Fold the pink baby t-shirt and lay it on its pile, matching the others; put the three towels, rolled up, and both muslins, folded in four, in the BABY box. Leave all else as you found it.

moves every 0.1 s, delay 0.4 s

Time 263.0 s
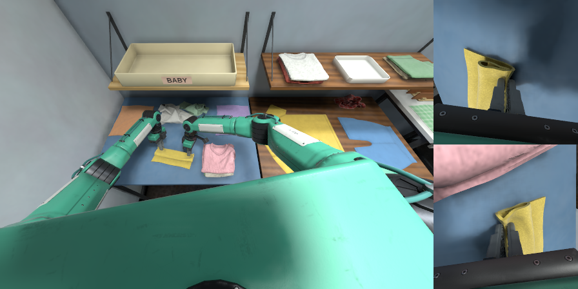C560 R458698349482593467480464409005e546610330 L416699357502593463523536590005e399621289

R501491493509500498506 L498492493510499498500
R500489490512500497500 L497490490512499498500
R499490489513501497500 L497490489513499497500
R499490489515501496500 L497490489515499496506
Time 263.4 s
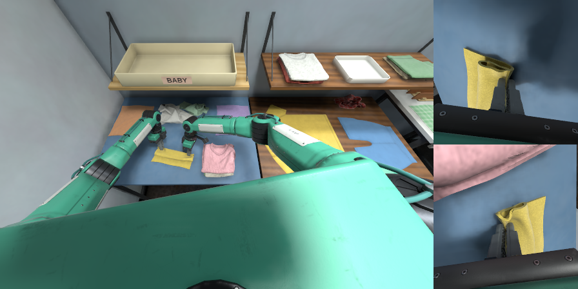C560 R458698349482593469480465408005e546610330 L416699357502593464523535591004e399621289

R499491487516501495500 L497490487517499496500
R499491485518501496500 L496491485518499496500
R498492483518501496500e489492503 L496492484519499496500
R498495483518500496500 L496494484519499496500
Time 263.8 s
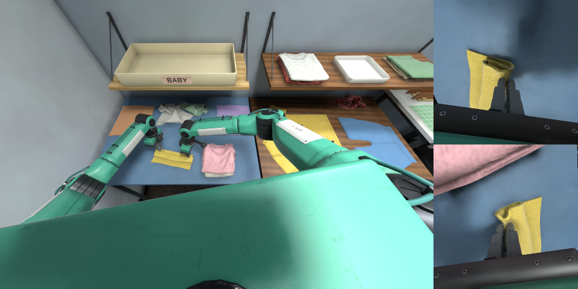C560 R458694345486598487478484404005e550607333 L415695353507598482523516596004e389625276

R499497485518501495500 L496497485519499496500
R499498485518501495500 L496498485518499496500
R498498484518501495500 L496498485518499496500
R498500483516501496500 L496500485517499496500
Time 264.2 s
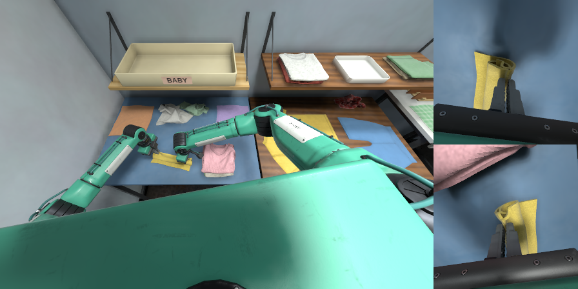C560 R456690339492599514477511403005e548603335 L414692347513599509522488597004e377627257

R498501484515501497500 L496502485515499497500
R498503486514501497500 L497503486514499497500
R499504486513501497500e477506488 L497504487513500497500
R499504487512500497500 L497504487512500498500
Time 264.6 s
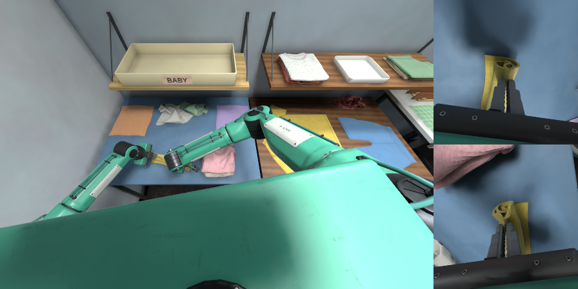C560 R455690332498592539477538410005e540604334 L412691340519592534519462591004e370626237

R498504489510500497500 L496505488511499498500
R499506490509501498500 L497506490510499498500
R500506491508501498500e491514485 L498506492508499499500
R501504494e496511489 L499503495505499500500
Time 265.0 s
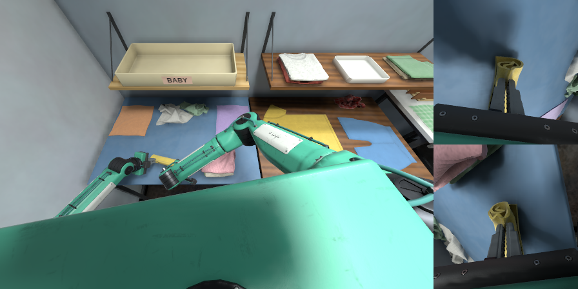C560 R453691326503582557478556420005e530607329 L411693334523582552516444581004e367624223

L500501498502500500500
R502499500500500500500
hold
R501499500500500500530 L500498500499499500530
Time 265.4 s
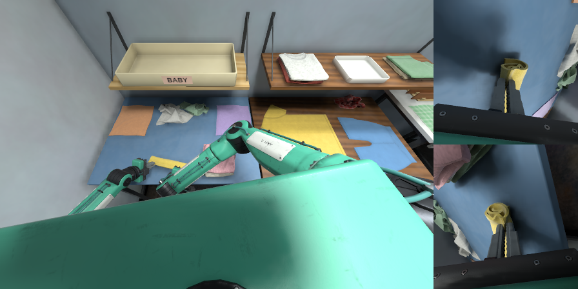C560 R453694323506574567480566428005e524611323 L410695331525574562514434574004e368623214

R501496501498500500500 L501495501498499501500
R500493502496500501500 L503492502496500501500
R499491502493500502500 L505491501493501502500
R499490501490500502500 L504490499491501502500
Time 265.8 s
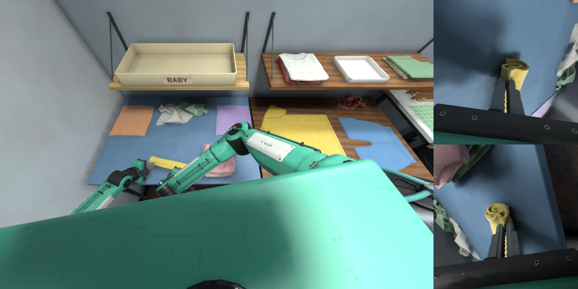C560 R453694322506574567480567428005e524612322 L410696330525574563513433573004e368623213

R499490500488499502500 L503490499489500503500e498500515
R499491499486499503500 L503491499486500504500e499501520
R499493500485499504500 L504492499485501504500e499501524
R498494500485499504500 L504494499484501503500e500502526
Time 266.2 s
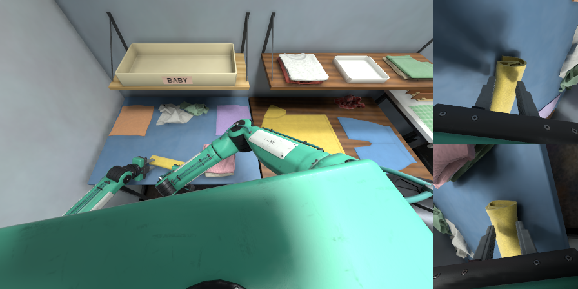C560 R452691323504579561479561424035e526611324 L411693331524579557515439578034e367623216

R498497501485499503500 L504497500484501503500
R499499503485500503500 L505499501485501504500
R499499506484500504500 L506499504484501504500
R499500508483499504500 L507499507483501504500
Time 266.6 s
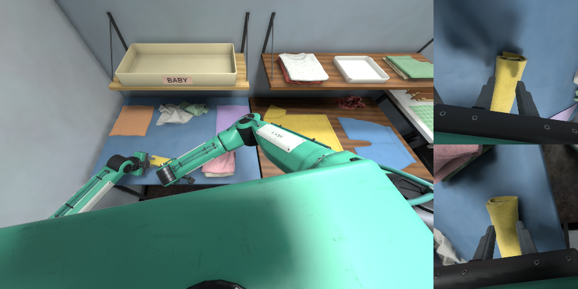C560 R451688323499590543477542412035e533608329 L411689331520590539519457589034e366623223

R498500511483499504500 L508499509483501504500
R498500511484499504500e509498503 L509499509484501504500
R500499507490500503500 L506499505490500503500
hold
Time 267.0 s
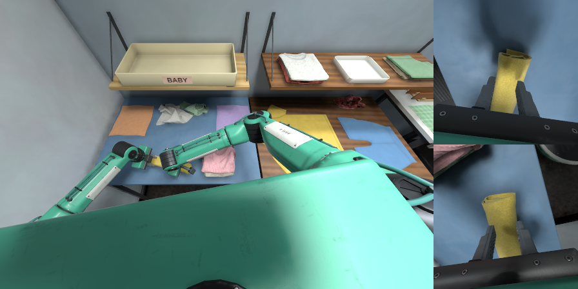C560 R450688325494598521477519405035e540607331 L413689332515598516521481596034e369625236

hold
R500499498
R501500499500500500540 L501499500500500500540
R502502500500500500540 L501502500500500500540
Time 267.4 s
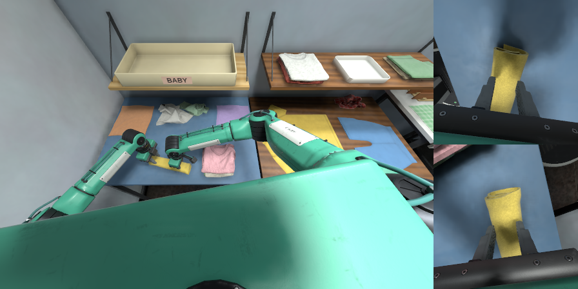C560 R449688329490599502477500403035e544607332 L416690335510599497523500597034e374626250

R502505500500500500535 L502504499500500500537
R501508500 L502507498
R501509499 L501509498
R501511499 L500511499
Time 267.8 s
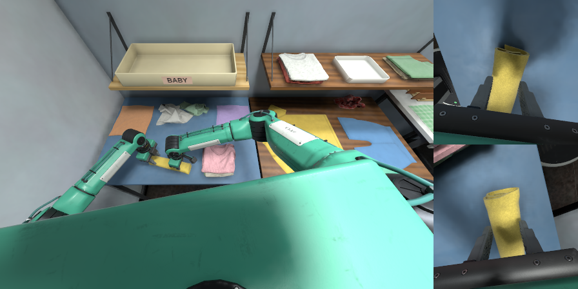C560 R449688329490599502477500403056e544607332 L416690335510599497523500597053e374627251

R501513500 L500513499
R501515500 L501515499
R501516499 L501516499
R501510499 L501510499
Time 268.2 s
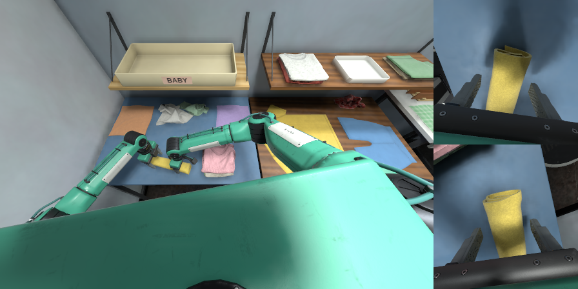C560 R449692329490599502477500403080e543609331 L416693335510599497523500597080e375627251

L501503499
R501499499
hold
R501499499500500500497 L501498499501500500497
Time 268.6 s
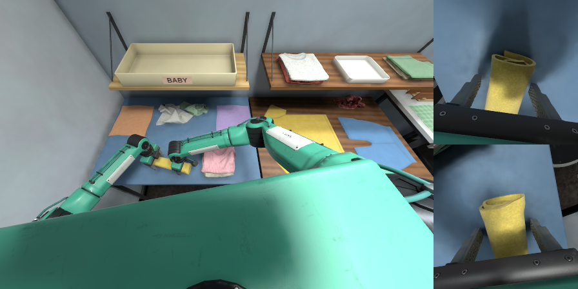C560 R449699329490599502477500403080e542612329 L416700335510599497523500597080e377629251

hold
R501499499501500500497 L501499500500500500497
L501499500
R501499500500500501497 L501499500500500500497
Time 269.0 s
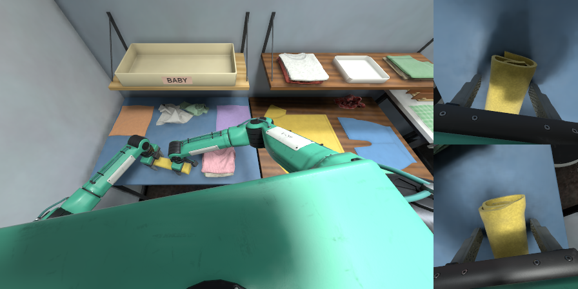C560 R449699329490599502477500403080e542612328 L416701335510599497523500597079e377629251

hold
R501499499500500500497 L501499499500500500497
hold
R501499499500500500497 L501498499500500500497
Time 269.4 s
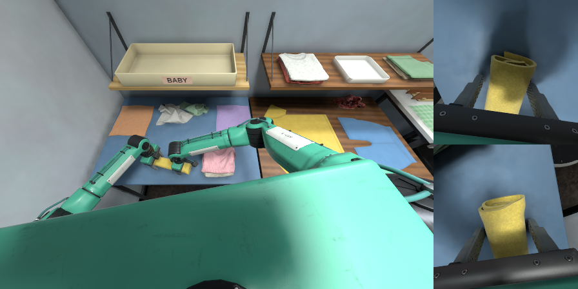C560 R449699329490599503477500403071e542612328 L416701335511599498523500597070e377629250

hold
R501499500500500500497 L501499499500500500497
hold
R501499499500500500497 L501499499500500501497
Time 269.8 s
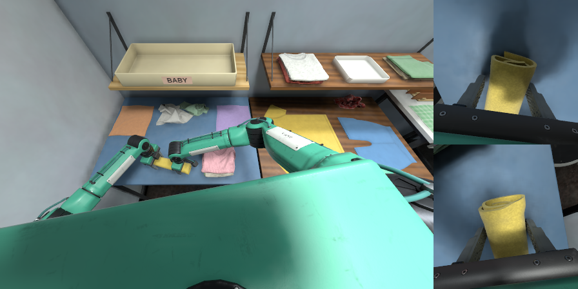C560 R449699329490599502477500403065e542612328 L416701335511599498523500597064e377629250

R501499499
R501499499500500500497 L501499500500500500497
hold
R501499499500500500497 L501499499500500500497
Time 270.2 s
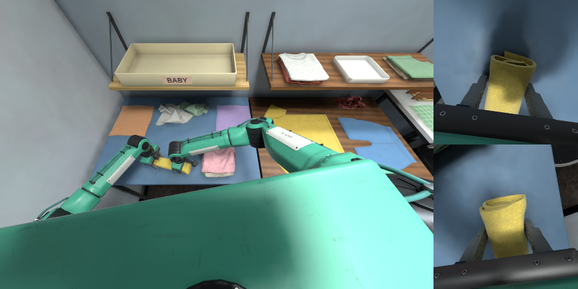C560 R449699329490599502477500403059e542612328 L416701334511599497523500597058e377629250

hold
R501499499500500500497 L501499499501500500497
hold
R501499500500500501497 L500499499500500500497
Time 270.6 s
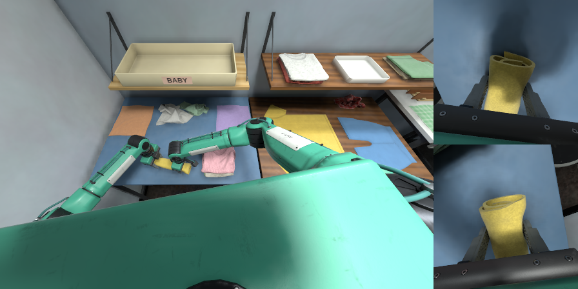C560 R449699329490599502477500403053e542612328 L416701335510599497523500597052e377629251

hold
R501499499500500500497 L501498500500500500497
hold
R501499499500500500497 L501499499500500500497
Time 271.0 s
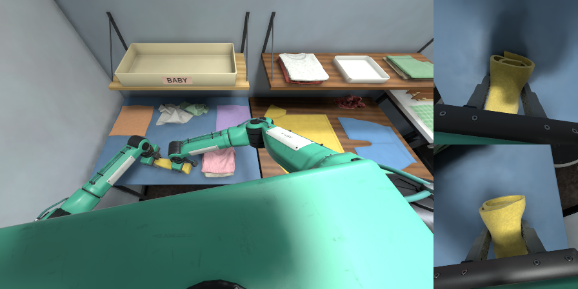C560 R449699329490599502477500403047e542612328 L416701335511599498523499597047e377629250

L501499499
R501499500500500500497 L501499499500500500497
hold
R501500499501500500497 L501499500500500501497
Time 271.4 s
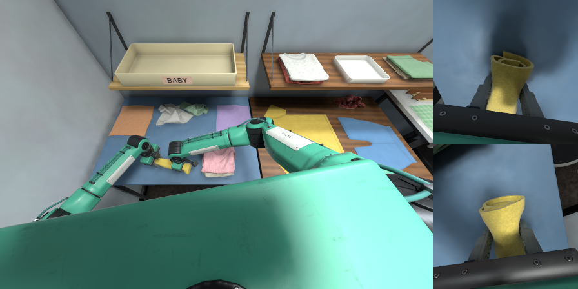C560 R449699329490599502477500403041e542612328 L416701335511599498523500597041e377629250

hold
R501499499500500500497 L501499499500500500497
hold
R501499500500500500497 L501499499500500500497
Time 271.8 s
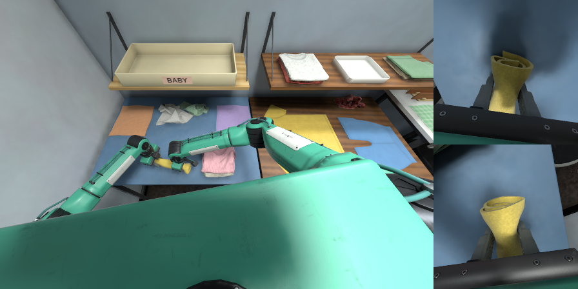C560 R449699330490599502477500403035e542612328 L416701335511599498523500597035e377629250

hold
R501499499500500500497 L501499499500500500497
hold
R501500499500500500497 L500500499500500500497
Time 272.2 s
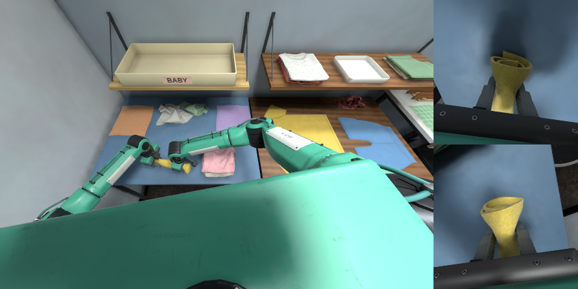C560 R449699329490599502477500403030e542612328 L416701335511599498523500597029e377629250

hold
hold
hold
hold
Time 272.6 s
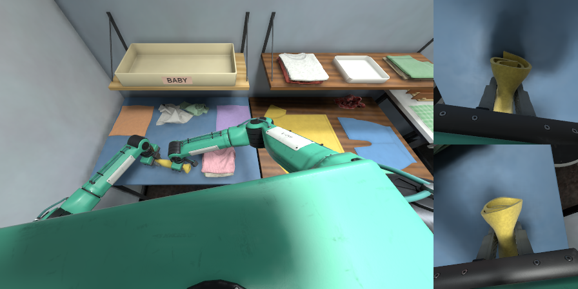C560 R449699329490599502477500403025e542612328 L416700335511599498523500597025e377629250

hold
R501499499500500500504 L501499500500500501504
hold
R501499500500500500497
L501499499500500500497
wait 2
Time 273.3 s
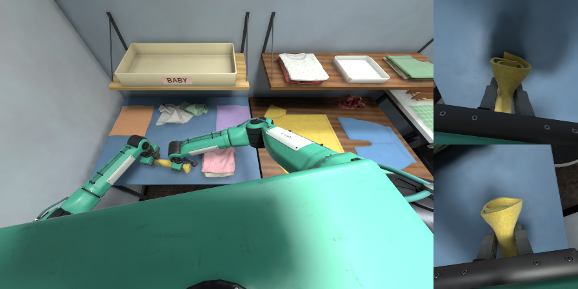C560 R449699329490599502477500403029e542612328 L416701335510599497523500597026e377629251

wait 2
R501492499 L501492500
R502484500e502491507 L501484500
R502479501500499500500 L501478500
R502478501 L501477500501499500500
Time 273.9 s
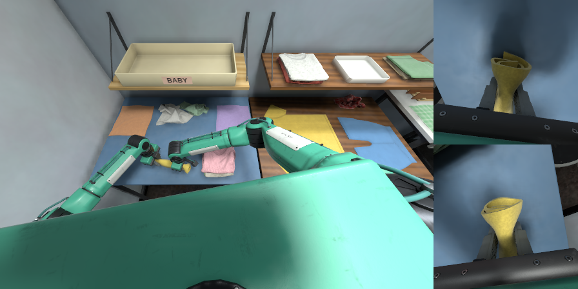C560 R449699329490599502477500403026e542612328 L416700335510599497523500597026e377629251

R503476502501499500500 L502475501501498500500
R504474505501498500500 L504473503501498500500
R506472508502497500500 L506471506502498500500
R509469512503497500500 L508469508503497499500
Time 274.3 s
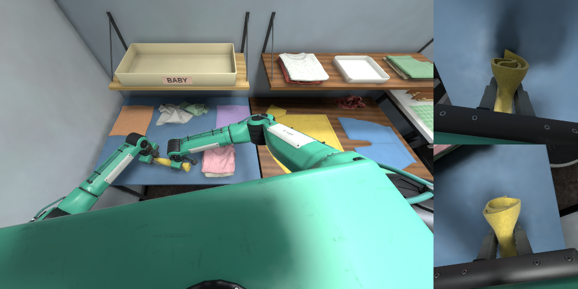C560 R449694330490599502478500403026e543609331 L416695335510599497523500597026e376628251

R511468514504496499500e509478514 L510468509503496499500
R511468515504496499500 L510468509504495499500
R507479510 L507479506
hold
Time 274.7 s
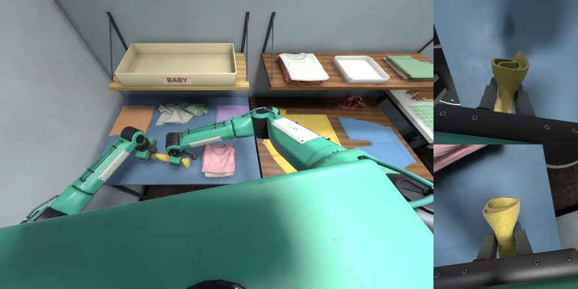C560 R451682332490599504481502402026e546604335 L417684337510599500520498598026e373626252

L501499499
hold
hold
hold
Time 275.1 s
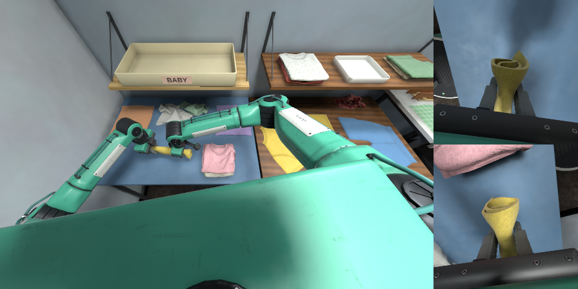C560 R454670338490599508485507401026e550596340 L420671340512599506514493599026e373624254

hold
R502500499 L502500499
hold
L501499500
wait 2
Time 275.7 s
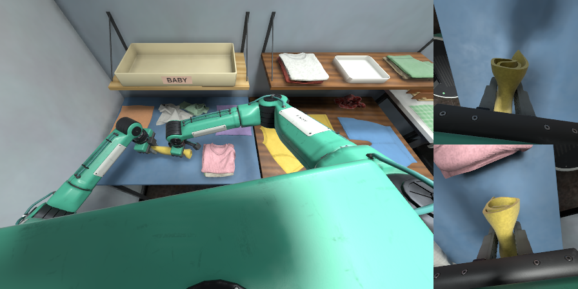C560 R454670338491599508485507401026e550596340 L420672340512599505514493599026e373624254

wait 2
R507482506502498500500 L506482504502498500500e504501505
R512465513504497500500 L512465509504497500500
R515458516505497500500 L515458511505496500500
R515460516505496499500 L514459511505496500500
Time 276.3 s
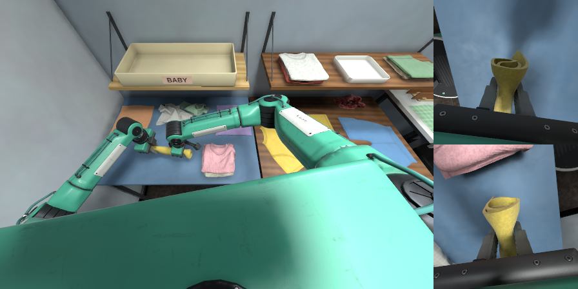C560 R455670338491599508485507401026e550596340 L421672340512599505514493599026e373624254

R513461516505496499500 L513460511505496500500
R513460516504497500500e513472509 L513460511505496500500
R514459516504497500500 L514458512504497499500
R515459516504497499500 L514458512504497499500
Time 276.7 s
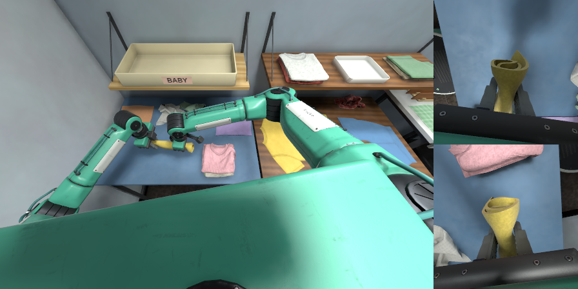C560 R458659343490599513488512401026e555589343 L424660344512599511510488599026e374624258

R515459516504497499500 L515458512504497500500e501483527
R514459516504497500500 L515459512504496500500e494473529
R514460517504497500500 L514459512504496499500e489465529
R514459517504497500500 L514459512504497499500e491464529
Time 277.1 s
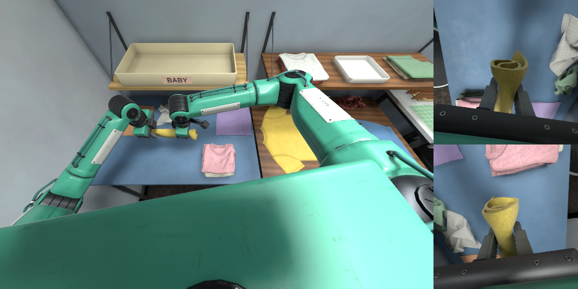C560 R464641350490598519494518402026e562577347 L430643349511598518504481598026e376622266

R514459517504497500500 L514458512504497500500e495464529
R514458517504497500500 L515457513504497500500e497462529
R515458517504497500500 L515458513504497500500e500462528
R515458517503497500500 L515458513503497500500e501460527
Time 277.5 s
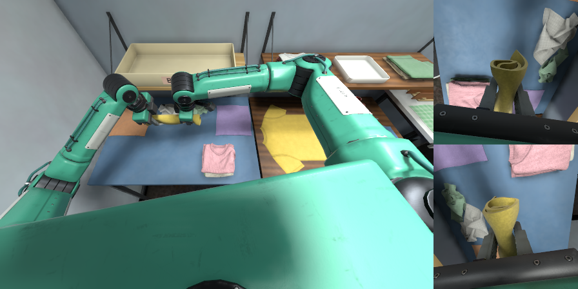C560 R470624357489596524499524403026e568566348 L436625355511596525499475597026e374611278

R514459517503497500500 L515457513503497500500e506463526
R513461517503498500500 L514460513503497500500e505462522
R509475510502499500500 L509475507502498500500e503475513
Le502491505
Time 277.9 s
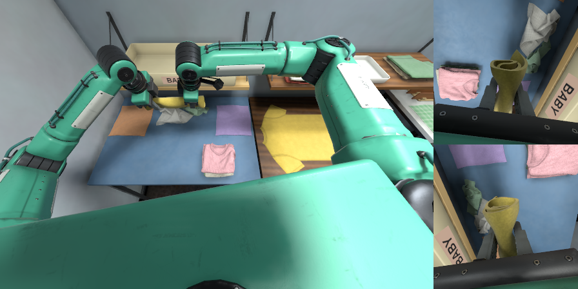C560 R476606365488595530503530405026e575556348 L441607361509595531494469595026e372595290

hold
hold
hold
hold
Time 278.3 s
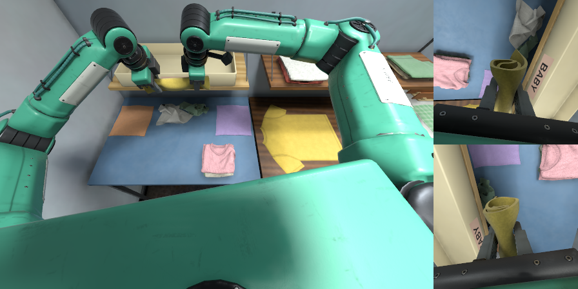C560 R481591372487594533506534406026e580548347 L446592366507593535491466594026e373580299

hold
hold
hold
hold
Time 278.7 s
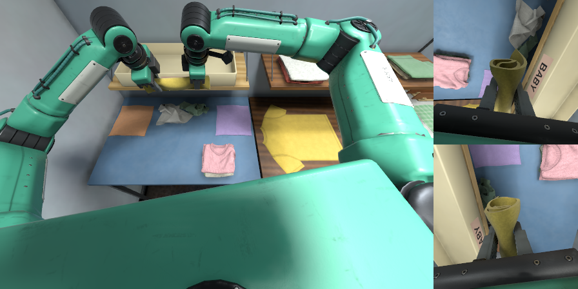C560 R481590372487594533506534406026e581548347 L447592366507593535490466594026e374579299

hold
B501500499
B501500496
L500499499 B502500494
B504501492
B505501489
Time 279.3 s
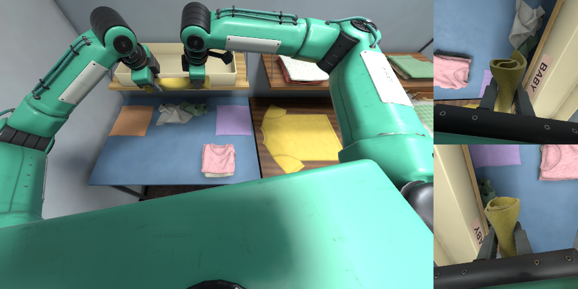C560 R481591372487594533506534406026e580548347 L447592366507593535490466594026e374580299

B505501487
B506501486
B507501485
B507501484
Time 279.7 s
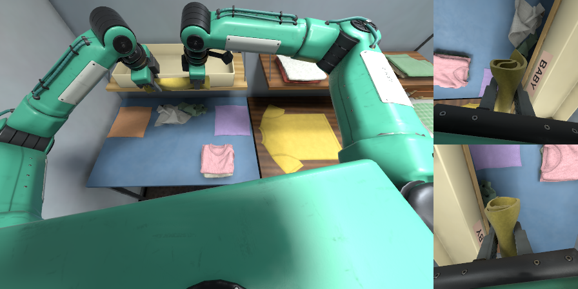C560 R481590372487594533506534406026e580548347 L446592366507593535490466594026e373580299

B507501483
B507501483
B507501484
B506501485
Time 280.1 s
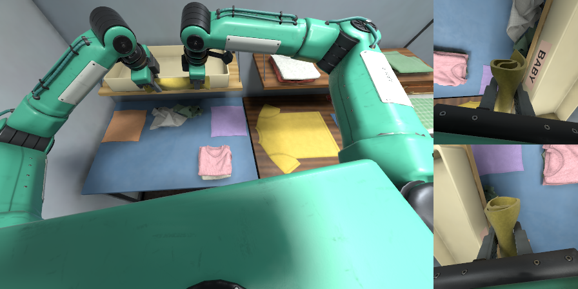C560 R481591372487594533506534406026e580548347 L446592366507593535490466594026e374580299

B506501486
B506501487
B505501488
B504501490
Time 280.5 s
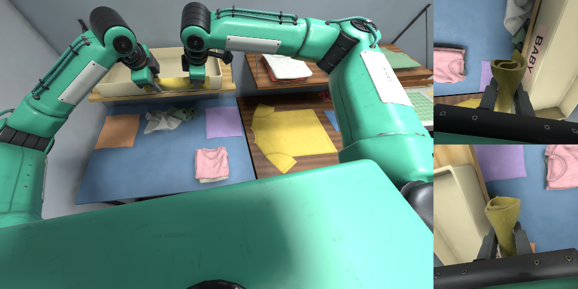C560 R481591372487594533506534406026e580548347 L446592366507593535490466594026e373580299

B503500493
B501500496
hold
B501500498
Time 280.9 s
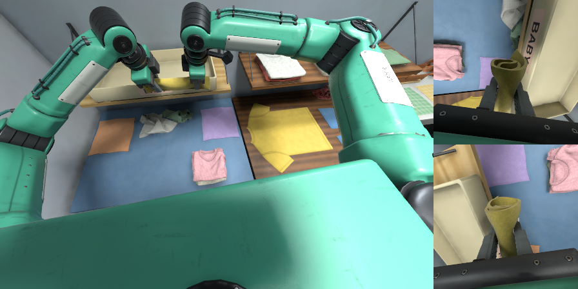C560 R481591372487594533506534406026e580548347 L446592366507593535490466594026e374580298

B502500496
B504501492
B505501489
B506501487
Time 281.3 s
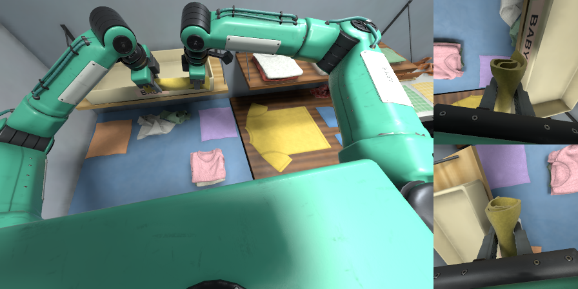C560 R481591372487594533506534406026e580548347 L446592366507593535490466594026e373579298

B506501486
B506501484
B506501484
B507501485
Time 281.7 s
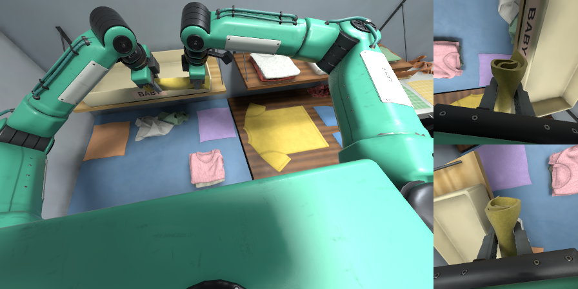C560 R481591372487594533506534406026e580548347 L446592366508593535490466594026e374580299

B506501486
B505501488
B504500491
B503500494
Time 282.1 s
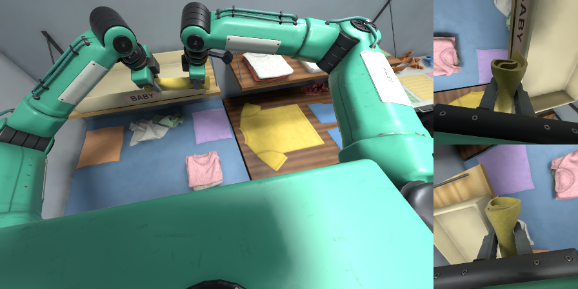C560 R481591372487594533506534406026e580548347 L446592366507593535490466594026e373580299

B501500497
hold
hold
hold
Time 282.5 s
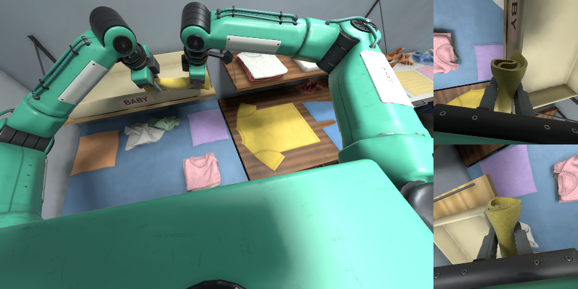C560 R481591372487594533506534406026e581548347 L446592366507593535490466594026e374579298

hold
R484493510500497500500 L486494507499497500500
R468488521499494500500 L472488514499494500500
R463489525499493500500 L467488518499493500500
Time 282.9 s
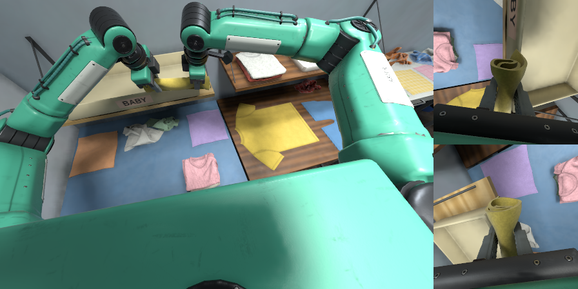C560 R481590372487594533506534406026e580548347 L446592366507593535490466594026e373580299

R468493527500493500500 L470492520499493500500
R474496529500494500500 L476496523500494500500
R479499531500495501500 L481499525500495500500
R481502532501495501500e472503500 L484501527500495500500
